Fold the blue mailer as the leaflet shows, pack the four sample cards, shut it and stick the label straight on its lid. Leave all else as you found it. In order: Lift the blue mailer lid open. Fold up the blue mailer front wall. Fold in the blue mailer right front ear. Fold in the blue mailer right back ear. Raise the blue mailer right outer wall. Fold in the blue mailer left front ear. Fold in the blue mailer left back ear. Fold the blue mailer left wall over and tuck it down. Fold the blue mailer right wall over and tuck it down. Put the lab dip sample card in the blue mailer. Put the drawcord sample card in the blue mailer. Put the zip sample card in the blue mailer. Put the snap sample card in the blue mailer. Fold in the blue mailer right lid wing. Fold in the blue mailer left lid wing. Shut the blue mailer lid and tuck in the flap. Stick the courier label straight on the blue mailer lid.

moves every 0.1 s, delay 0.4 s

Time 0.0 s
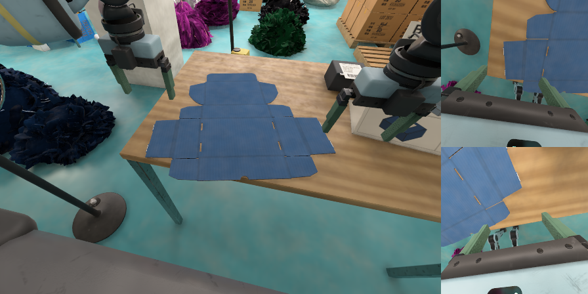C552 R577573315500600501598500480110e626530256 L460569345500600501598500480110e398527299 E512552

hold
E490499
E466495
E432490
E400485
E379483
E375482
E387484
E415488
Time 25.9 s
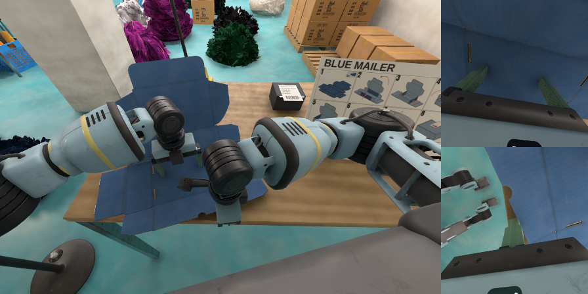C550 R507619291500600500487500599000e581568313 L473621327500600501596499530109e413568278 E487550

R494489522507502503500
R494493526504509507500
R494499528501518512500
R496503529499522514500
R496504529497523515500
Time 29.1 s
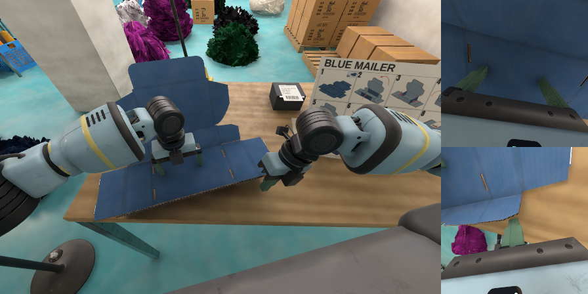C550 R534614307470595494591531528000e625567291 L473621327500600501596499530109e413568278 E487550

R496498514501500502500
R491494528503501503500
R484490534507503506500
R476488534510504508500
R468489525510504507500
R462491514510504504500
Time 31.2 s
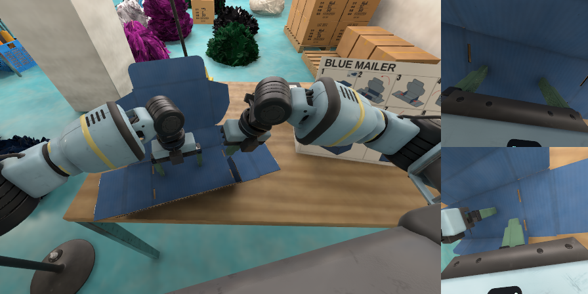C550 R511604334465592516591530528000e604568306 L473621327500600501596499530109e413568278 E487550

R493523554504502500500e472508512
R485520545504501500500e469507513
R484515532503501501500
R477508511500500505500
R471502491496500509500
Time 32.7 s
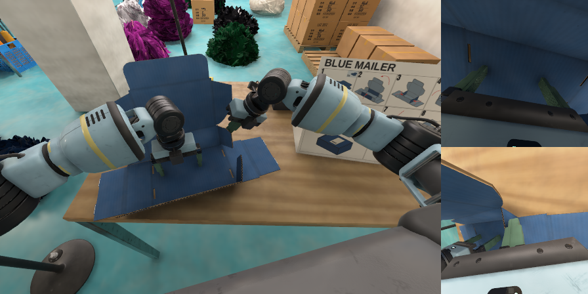C550 R508607354450585515585545526000e600571306 L473621327500600501596499529109e413568278 E487550

hold
hold
hold
hold
hold
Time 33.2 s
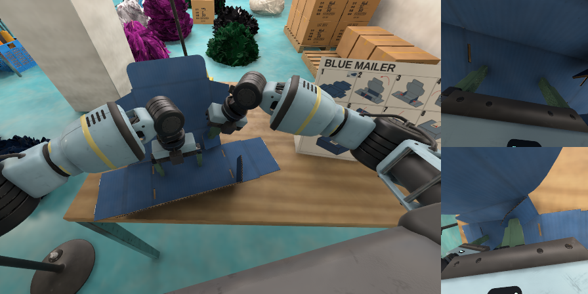C550 R495608351452586514586544527000e590572309 L473621327500600501596499530109e414568278 E487550

R500503502
hold
hold
hold
R507496490499499498500
R516491478498499496500
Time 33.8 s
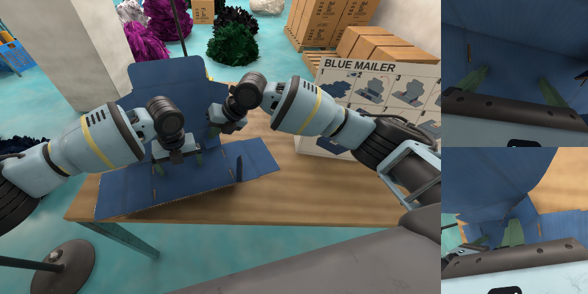C550 R495608351451586514586544527000e590572309 L473621327500600501596499530109e413568278 E487550

R527487471496498493500
R537487470495497489500e527483495
R549494485495497486500
R558504504495497484500
R561513514494497483500
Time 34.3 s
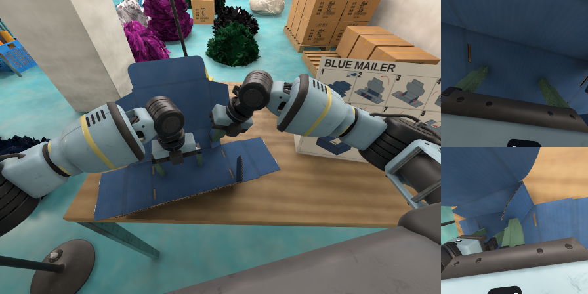C550 R500606344455588512587541527000e594571309 L473621327500600501596499530109e413568278 E487550

R560519516495498484500
R556525516497499486500e518496491
R552530515498499487500e514499492
R543529514499499489500e511502493
R532526510499500492500
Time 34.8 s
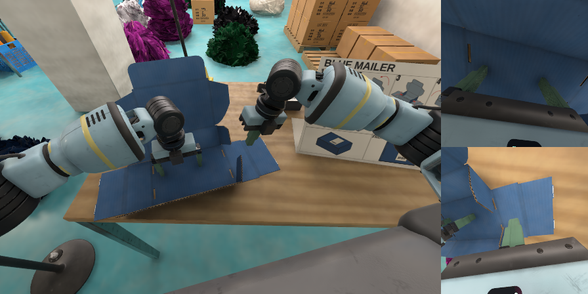C550 R529606341480598502594518529000e607564305 L473621327500600501596499530109e413568278 E487550

R516522506
R503519503500500498500
R498513502
hold
hold
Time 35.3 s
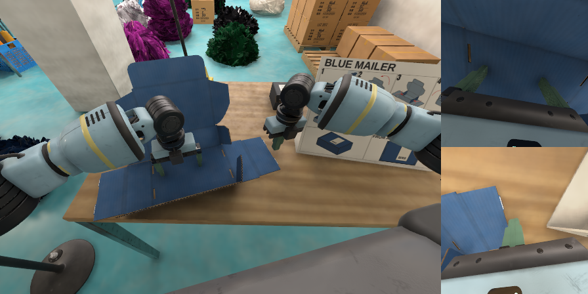C550 R553620347499600500596501530000e614564301 L473621327500600501596499530109e413568278 E487550

R495505500
R491504500
R488503499
R488501498
R491496499501499495500
R495490501503500489500
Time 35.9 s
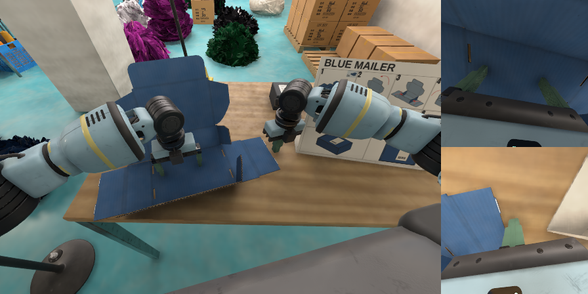C550 R553622348501600501596499529000e613565301 L473621327500600501596499530109e413568278 E487550

R493485501504500486500
R491482500504500486500
R488481499504499487500e478487513
R485481498503499490500e479485512
R483482497502499494500e481487510
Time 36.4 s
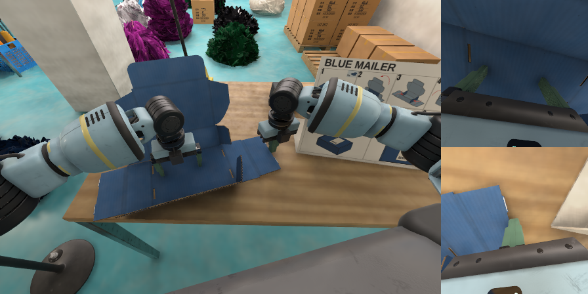C550 R549620346509600503595491529000e609565304 L473621327500600501596499530109e413568278 E487550

R484487498501500498500e488492506
R496499501499500505500
R509512505497500511500
R515523507495500517500
R515528507494500519500
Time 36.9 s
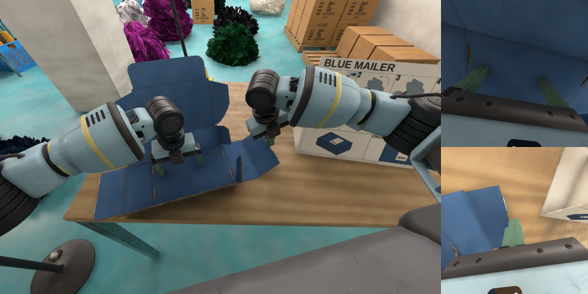C550 R544609345532594510590466528000e597558311 L473621327500600501596499530109e413568278 E487550

R510527505495500516500
R504523503496500514500
R495512501497500517500
R491500499497501521500
R490491499497501525500
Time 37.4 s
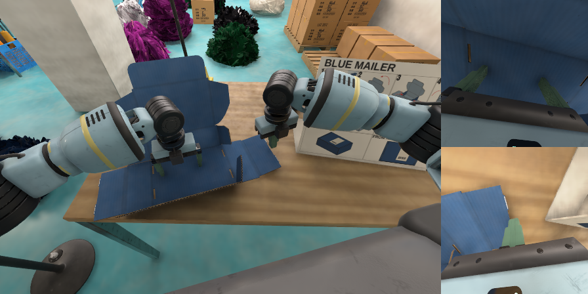C550 R550618347509600503595491529000e610563303 L473621327500600501596499529109e413568278 E487550

R490486499497501528500e524500481
R488481498496502529500
R484476497496502527500
R479472495497502520500
R473470493498501512500
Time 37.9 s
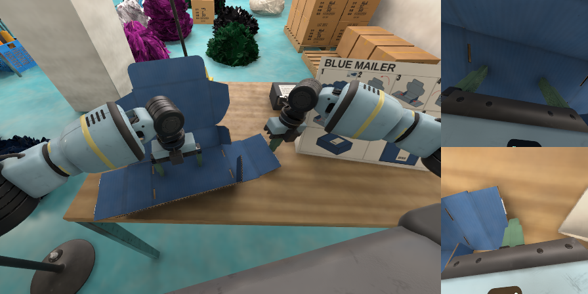C550 R547620346476597498593524529000e618566297 L473621327500600501596499530109e413568278 E487550

R465470491499500502500
R458471489500499495500
R453477487501499491500e470489527
R451485487501499489500e464488529
R453494487501499490500
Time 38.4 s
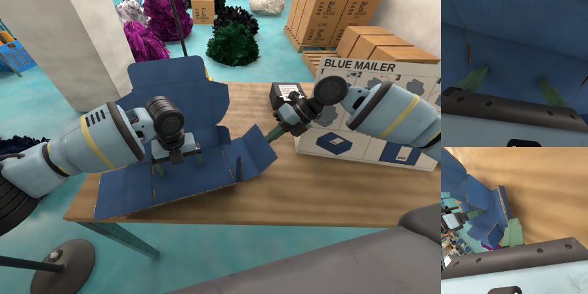C550 R538606343439579495576561524000e625566291 L473621327500600501596499530109e413568278 E487550

R456501488501499492500
R464506491501499494500
R472508494500500496500
R485506498
hold
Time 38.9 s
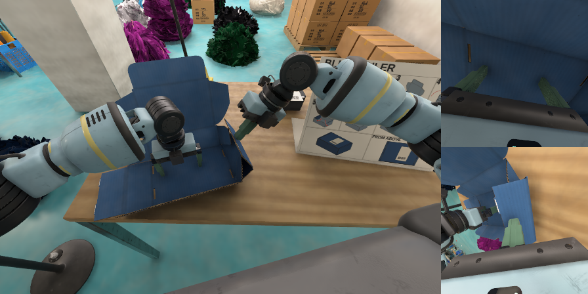C550 R512594335451587495584548526000e605562307 L473621327500600501596499529109e414568278 E487550

R500502502
hold
R502503503
R515502506497498498500
R532501511495497495500
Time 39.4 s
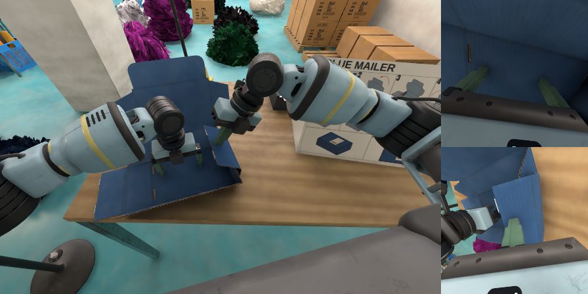C550 R502596332455589496586544527000e597562310 L473621327500600501596499530109e413568278 E487550

R547502516496498493500e520492493
R553501518498498491500e524488491
R545490516501499490500
R531478512503499489500 L498517498
R514470507503500490500 L496506495e495499498
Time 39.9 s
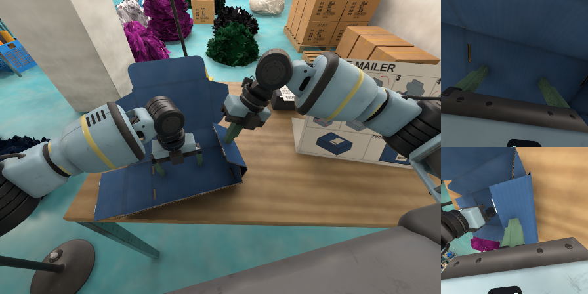C550 R511595334460591490587542527000e601561309 L473621327500600501596499529109e413568278 E487550

R500471502502500492500 L492491491
R484482497502500493500 L488471486
R472496492501500494500 L486453480500499499460
R460504489501500494500 L482460468499499496460
R451506487502500493540e453493515 L477473458498500494460e459492475
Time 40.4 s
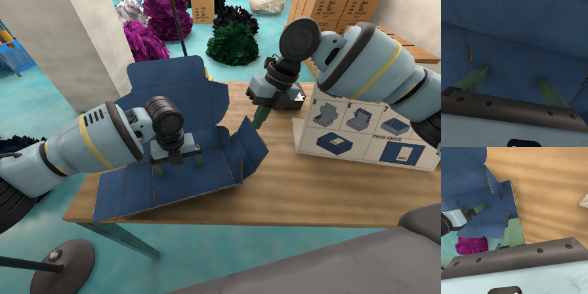C550 R528585339476597493592525529000e607553306 L472621325500600500596500529110e413567277 E487550

R446510486503500492540e447494513 L473483451497501493460e455496467
R448517487503500492540e445499509 L472488447497500492460
R458532491503500493540e454509504 L474497446498500492460
R468545495502500494540e462515501 L476505447499500492460
R478553498501500496540 L480515453502500491470
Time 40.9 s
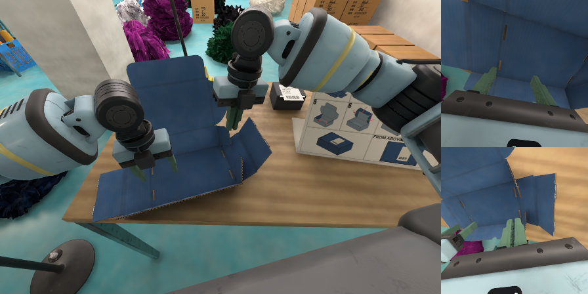C550 R508584334488599496595512529012e589548313 L463603309506600499595494530066e397561269 E487550

R486555499501500498540 L485523463506499491500
R493547500501500500533 L494526482509498493500
R497537500 L501525500510498495500
R499529501 L503515505507499497500
R499524500 L501505502
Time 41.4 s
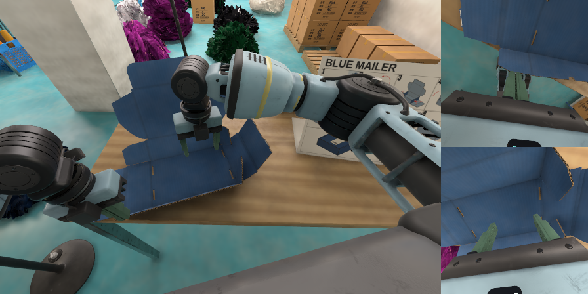C550 R490606331500600499596500530084e566553315 L450605282522597501593478530000e375563243 E487550

R500520500
R500520500e499505499
R500521500e498506499
hold
hold
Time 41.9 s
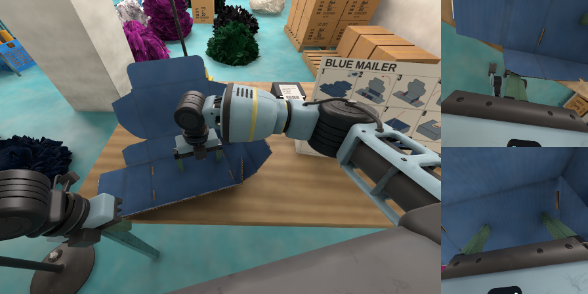C550 R488622331500600501596500530109e563564314 L450613281528595513591469528000e370567231 E487550

hold
hold
hold
L499501503
L498501505
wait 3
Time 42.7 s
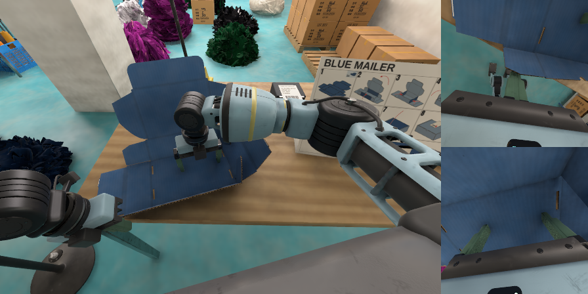C550 R487622332500600501596500530109e562563315 L449613281528595513591469528000e370567231 E487550

L495498514502499499500
L492494528505499499500
L495490537509498499500
L503487540512496499500
L515487537512495500500
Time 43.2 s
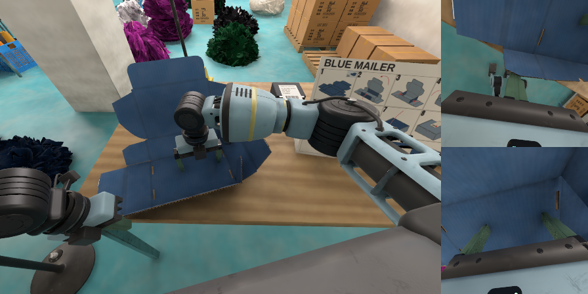C550 R487622332500600501596500530109e563563315 L449613282528595513591469528000e370567231 E487550

L525491531510496502500e517504532
L531496521506497506500e524504541
L533500512502499508500e530504544
L530504505499500507500
L522505500498500505500
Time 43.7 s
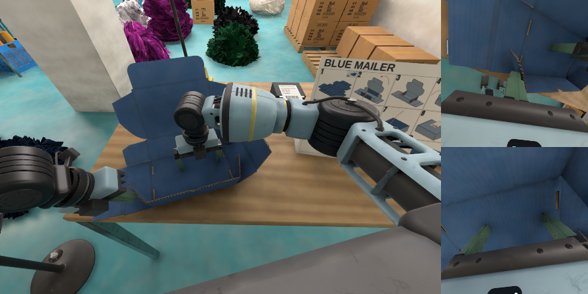C550 R488622332500600501596500530109e563563315 L451607299528591530589463528000e373568238 E487550

L510503499499500503500
L501501502499500501500
L490497513499500498500
L480493525499500497500
L466492533499500496500
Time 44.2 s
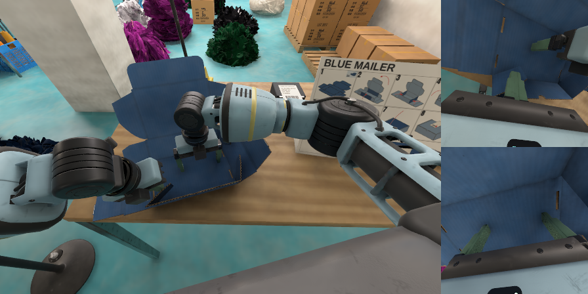C550 R487622332500600501596500530109e562563314 L466607304517592534592473528000e386570257 E487550

L454495535
L444502529501500499500e478491474
L439509523503500500500
L438514522503499501500
L442516526503498502500
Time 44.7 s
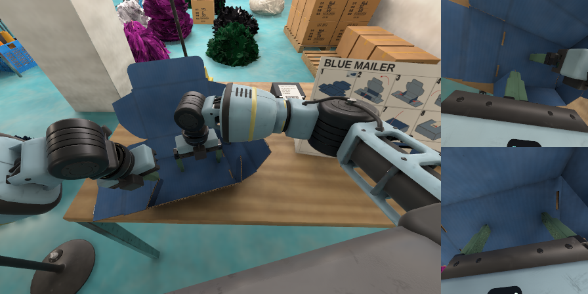C550 R487622332500600501596500530109e562563315 L459604312519592533591471529000e383568255 E487550

L458519538504499502500
L473522549504499502500
L485520546503499501500e516506524
L495515536502499500500
L513509523502499496500
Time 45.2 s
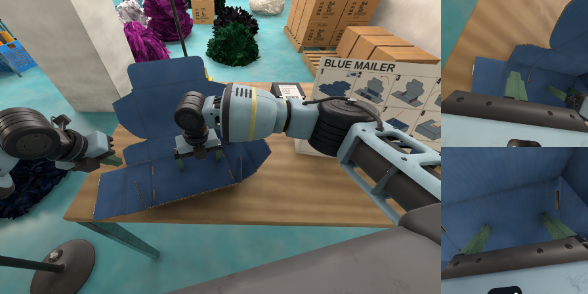C550 R488622332500600501596500530109e563563315 L428608326518591537591470528000e374566242 E487550

L529503510502500491500
L533493493502501489500
R500521499 L531484479500501489500
L536481473498502492500
L540484477496503496500e499494502
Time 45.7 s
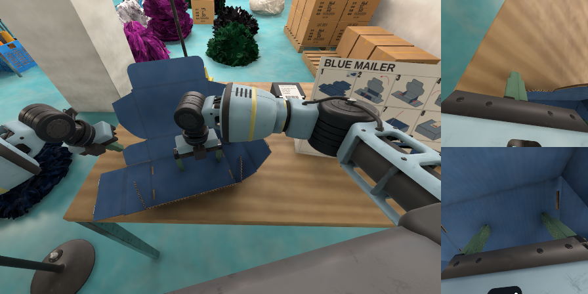C550 R487622332500600501596500530109e563563314 L424616346521588543590466528000e382570252 E487550

L542490490
L542495502498501500500
L537502511498500500500
L526507516498500501500
L513507512
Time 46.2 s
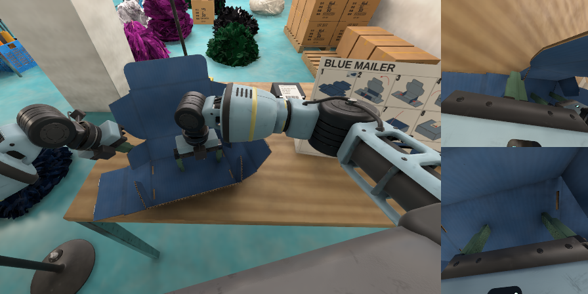C550 R488622332500600501596500530109e563563315 L440607336533585541585454526000e379569249 E487550

hold
L499502502
hold
hold
hold
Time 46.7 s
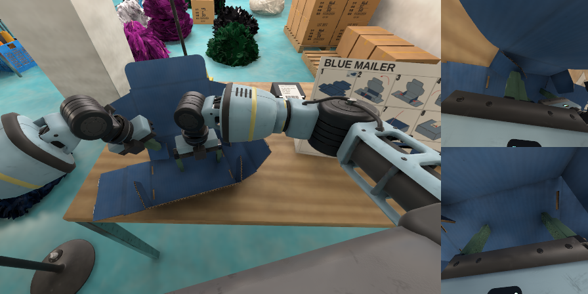C550 R487622331500600501596500530109e562563314 L456607339532586539586456527000e388571259 E487550

hold
L500503502
hold
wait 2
L499497488498501501500
L499491473496502502500
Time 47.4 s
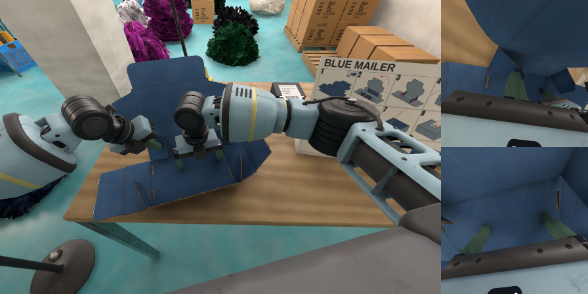C550 R487622332500600501596500530109e563563315 L456607339532586539586456527000e389571259 E487550

L494487461493502504500e484486488
L485488455490502506500
L466495461488503509500
L449504471486503511500
L442513477486503511500
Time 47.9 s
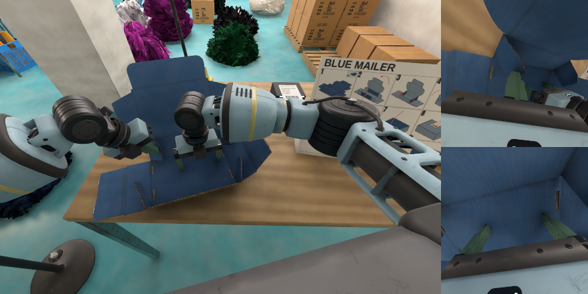C550 R487622332500600501596500530109e563563314 L456604330531588535587459527000e386570258 E487550

L442519480488502511500
L443526482489501510500e486495478
L448529484491500509500
L457528487493500508500
L468526490495500506500
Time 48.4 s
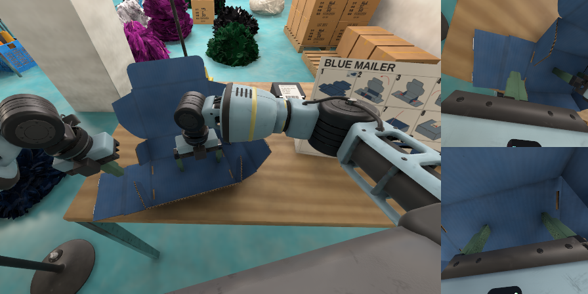C550 R487622332500600501596500530109e563563314 L434605312515598514594482529000e377563248 E487550

L483523496497500504500
L496519501
L501512503
hold
hold
